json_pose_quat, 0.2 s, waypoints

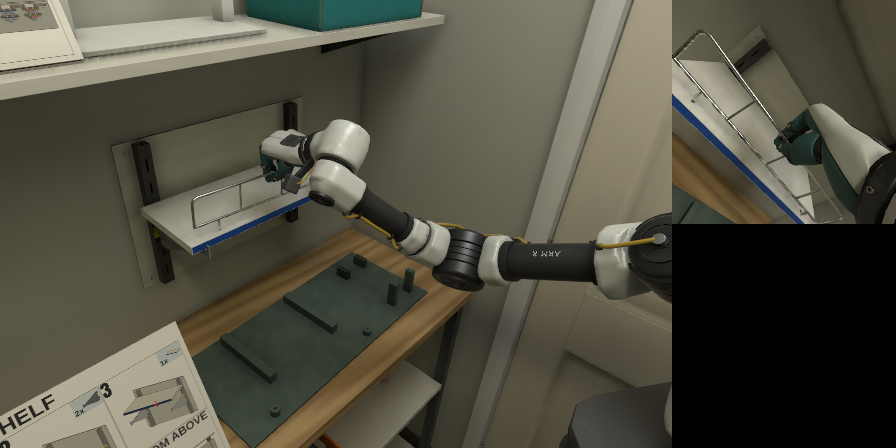R 494 -642 414, 11 -52 -85, 67 -59 45, 0, tips 16 48 122, 22 53 126, 6 46 124, -12 43 120, -27 48 108. Base. Camera 559 199 830, -19 -83 -53, -98 20 4
{"arm": {"position": [0.494, -0.642, 0.414], "rotation": [0.273, 0.892, 0.358, -0.049], "gripper": 0.000, "thumb": [0.016, 0.048, 0.122], "index": [0.022, 0.053, 0.126], "middle": [0.006, 0.046, 0.124], "ring": [-0.012, 0.043, 0.120], "little": [-0.027, 0.048, 0.108]}, "base": [0.000, 0.000, 0.000]}

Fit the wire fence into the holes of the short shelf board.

{"arm": {"position": [0.495, -0.643, 0.416], "rotation": [0.273, 0.889, 0.363, -0.052], "thumb": [0.022, 0.083, 0.099], "index": [0.018, 0.021, 0.108], "middle": [0.005, 0.038, 0.119], "ring": [-0.011, 0.042, 0.119], "little": [-0.027, 0.047, 0.109]}}
